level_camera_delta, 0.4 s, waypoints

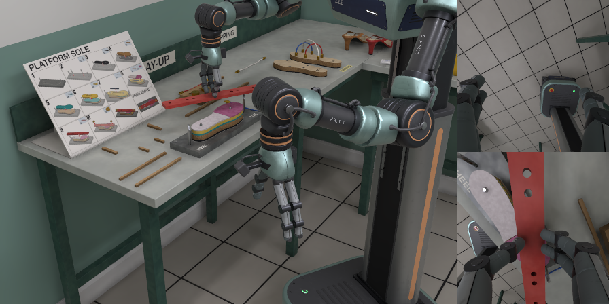R -62 650 1642, -1 100 2, -43 -2 90, 21, tips 0 -20 146, 12 19 147, -12 19 147. L 79 612 902, 0 100 0, -41 0 91, 126, tips 0 75 145, 12 -74 147, -12 -74 147. Base. Camera 1584, -1 47 88, 100 2 0

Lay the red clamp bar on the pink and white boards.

R515512467500446500485t500522490i500482493m500482493 L500500500500500500500 B501499500
